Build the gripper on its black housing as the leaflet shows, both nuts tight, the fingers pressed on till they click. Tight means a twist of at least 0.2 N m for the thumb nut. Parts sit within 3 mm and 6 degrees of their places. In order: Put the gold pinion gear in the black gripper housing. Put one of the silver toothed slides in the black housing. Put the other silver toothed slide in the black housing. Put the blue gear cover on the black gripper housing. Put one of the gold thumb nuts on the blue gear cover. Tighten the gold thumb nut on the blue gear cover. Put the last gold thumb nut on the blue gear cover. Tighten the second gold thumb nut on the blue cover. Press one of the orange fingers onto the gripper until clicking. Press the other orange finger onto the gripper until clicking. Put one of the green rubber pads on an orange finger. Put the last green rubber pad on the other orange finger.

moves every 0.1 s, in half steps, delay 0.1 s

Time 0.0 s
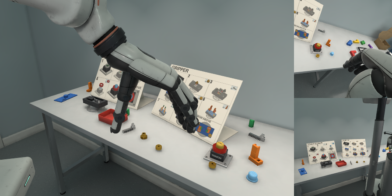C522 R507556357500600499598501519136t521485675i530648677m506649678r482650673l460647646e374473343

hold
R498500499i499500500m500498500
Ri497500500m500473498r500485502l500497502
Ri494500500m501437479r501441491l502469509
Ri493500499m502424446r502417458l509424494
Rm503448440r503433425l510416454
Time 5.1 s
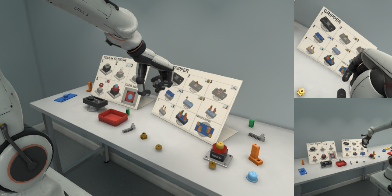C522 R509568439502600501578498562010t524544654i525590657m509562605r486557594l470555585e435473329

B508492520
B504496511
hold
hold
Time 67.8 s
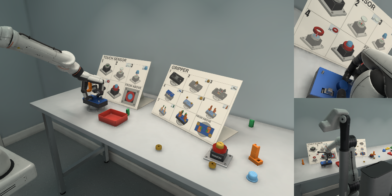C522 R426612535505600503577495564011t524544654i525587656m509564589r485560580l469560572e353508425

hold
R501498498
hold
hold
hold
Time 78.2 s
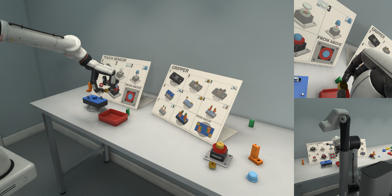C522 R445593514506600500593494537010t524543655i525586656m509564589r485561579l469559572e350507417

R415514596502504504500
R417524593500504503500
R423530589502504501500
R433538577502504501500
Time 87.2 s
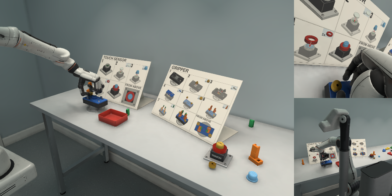C522 R421611546504600501595496532018t522538654i524592656m509561605r486557594l470556585e355512439

R489498541
R477498528t506507500
R457498501t505509498
R462498476t502505499
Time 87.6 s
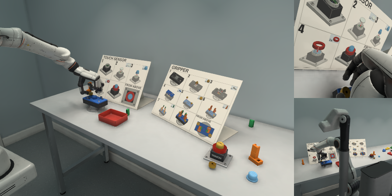C522 R416611552505600501595495532016t525540655i525593656m509561605r486557594l470556585e355512441

R491498467t499500500
R511498462t499498500
R512500455t499498500i500496499
R520500470
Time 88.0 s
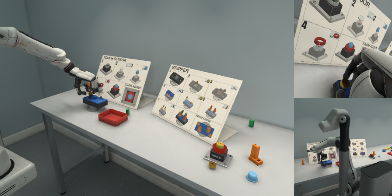C522 R414611546505600502595495532017t525541654i524597657m509561605r486557594l470556585e353510435

R543500499i500495499
R540500521i500498500
R510498529i500500501
R490496534i500501500
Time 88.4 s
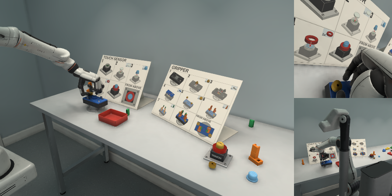C522 R421611546504600501595496532018t522538655i524592656m509561605r486557594l470556585e355512439

R489498541t504504500
R480498527t505507499
R459498499t504509498
R461498475t501504499
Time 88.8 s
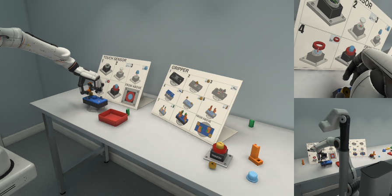C522 R416611552505600501595495532016t525540655i525593656m509561605r486557594l470556585e355512442

R489498467t499500500
R511498462t499498500
R510500456i500496499
R522500471i500494499
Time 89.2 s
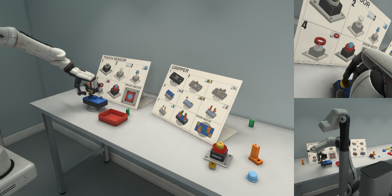C522 R414611546505600502595495532017t525541654i524597657m509561605r486557594l470556585e353510435

R544500498i500494499
R539500519i500498500
R510498529i500501500
R490496534
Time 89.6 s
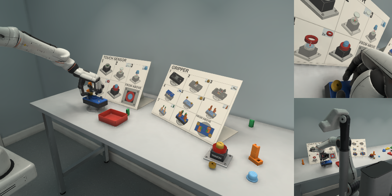C522 R421611546504600501595496532018t522538654i524592657m509561605r486557594l470556585e355512439

R489496541t504504500
R478498529t505507500
R457500501t504509499
R461498475
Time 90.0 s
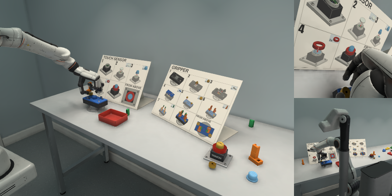C522 R416611552505600501595495532016t525540655i524593657m509561605r486557594l470556585e355512442

R490496465t499500500
R511498462t499498500
R512500455t499498500i500496499
R522500471i500494499
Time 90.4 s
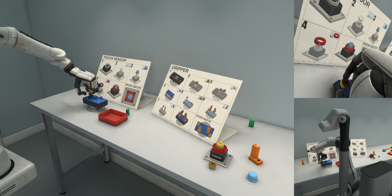C522 R414611546505600502595495532017t525541655i524597658m509561605r486557594l470556585e353510435

R544498498i500494498
R539500519i500499499
R510498529
R489498535i500501500
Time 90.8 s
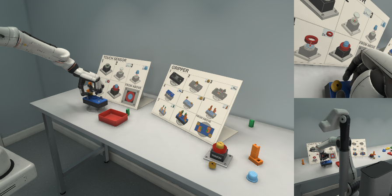C522 R421611546504600501595496532018t522538655i524592656m509561605r486557594l470556585e355512439

R489498541
R490498521t505507498
R489500483t504508498
R489498467t502507498
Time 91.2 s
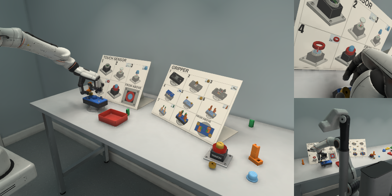C522 R418611551505600501595495532018t525538655i524593656m509561605r486557594l470556585e355512441

hold
hold
Rt499500500
Rt499499500
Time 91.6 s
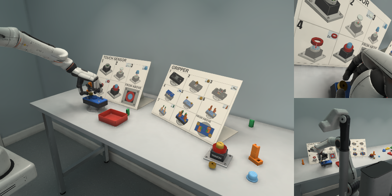C522 R417611548505600502595495532013t526543654i524593656m509561605r486557594l470556585e355511439

R488498505t499499500
R470498514t499499500
R472498505t499498501
R496500483
